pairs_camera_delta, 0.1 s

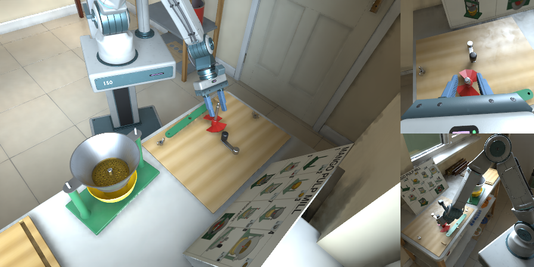R 63 -82 915, 27 90 33, -81 40 -42, 44. Base. Camera 724, 9 -64 -76

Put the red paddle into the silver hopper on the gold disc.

position x=+0 y=+1 z=+1 rotation rx=-0.1 ry=+0.0 rz=+0.0 | base forward=+0 left=+0 turn_left=+0.0
